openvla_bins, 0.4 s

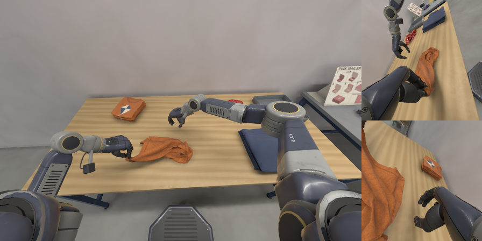R -28 24 732, 0 66 75, -88 -36 32, 34, tips 15 24 124, 23 72 126, 6 72 125, -10 40 66, -21 39 59. L -249 163 564, 1 66 75, -83 43 -37, 0, tips 15 -41 125, 24 -50 126, 6 -47 126, -10 -43 56, -22 -42 51. Base. Head 0 49. Camera 1504, 0 -66 -75

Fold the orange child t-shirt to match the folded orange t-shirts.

84 142 128 129 112 111 98 128 128 128 128 128 128 128 128 128 128 128 128 127 128 128 128 128 128 128 128 128 0 128 128 128 128 128 128 128 128 128 128 128 128 128 128 128 128 128 128 128 128
